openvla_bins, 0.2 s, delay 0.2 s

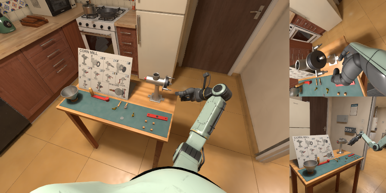R 189 -15 817, -94 9 32, 32 0 95, 18, tips 22 30 129, 23 83 130, 8 52 89, -13 48 80. Base. Head 31 49. Camera 739, 0 -66 -75

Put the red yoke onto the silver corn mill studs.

121 140 126 136 137 104 40 128 128 128 128 128 128 128 128 128 128 128 128 128 128 128 128 128
